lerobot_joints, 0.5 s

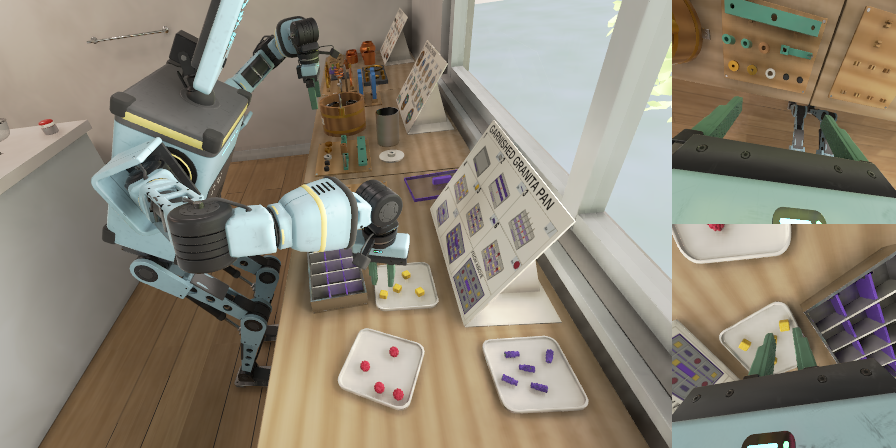R joints 137 53 -114 86 -79 79 -46, 568 -369 64, 0 1 -100, -97 24 1, 25. L joints 155 65 -94 121 -64 105 -121, 391 301 257, 1 0 -100, 0 -100 0, 110. Torso joints 339. Base. Camera 565 -932 659, -11 79 -60, 99 4 -13
{"right_j1.pos": 136.8, "right_j2.pos": 52.8, "right_j3.pos": -114.0, "right_j4.pos": 86.4, "right_j5.pos": -79.4, "right_j6.pos": 78.7, "right_j7.pos": -45.6, "right_grip.pos": 23, "left_j1.pos": 155.2, "left_j2.pos": 64.7, "left_j3.pos": -93.7, "left_j4.pos": 121.2, "left_j5.pos": -63.9, "left_j6.pos": 104.8, "left_j7.pos": -120.6, "left_grip.pos": 100, "t1.pos": 339.1, "forward.pos": 0.0, "left.pos": 0.0, "turn_left.pos": 0.0}

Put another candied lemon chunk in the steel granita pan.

{"right_j1.pos": 136.2, "right_j2.pos": 53.0, "right_j3.pos": -114.4, "right_j4.pos": 87.3, "right_j5.pos": -80.5, "right_j6.pos": 77.5, "right_j7.pos": -42.2, "right_grip.pos": 23, "left_j1.pos": 155.2, "left_j2.pos": 64.7, "left_j3.pos": -93.7, "left_j4.pos": 121.2, "left_j5.pos": -63.9, "left_j6.pos": 104.8, "left_j7.pos": -120.6, "left_grip.pos": 100, "t1.pos": 339.2, "forward.pos": 0.0, "left.pos": -0.1, "turn_left.pos": 0.0}
